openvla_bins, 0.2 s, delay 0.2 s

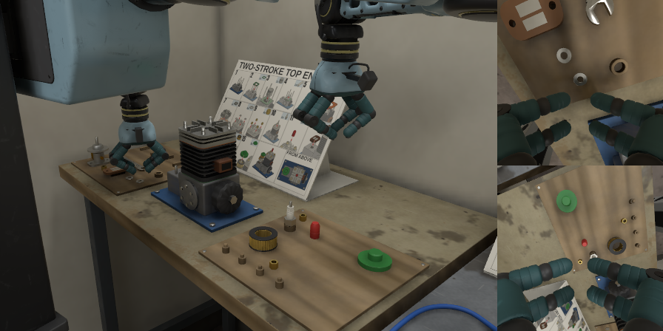R 144 -44 753, 0 94 35, -93 13 -36, 14, tips 19 -15 109, 19 15 109, -19 15 109, -19 -15 109. L -259 20 1062, 0 94 34, 94 -11 33, 19, tips 19 18 109, 19 -18 109, -19 -18 109, -19 18 109. Base. Camera 412, 0 -94 -34

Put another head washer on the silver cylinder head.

128 128 128 128 128 128 33 128 128 128 128 128 128 128 128 128 128 128 128 128 127 128 128 128 128 44 128 128 128 128 128 128 128 128 128 128 128 128 128 128 128
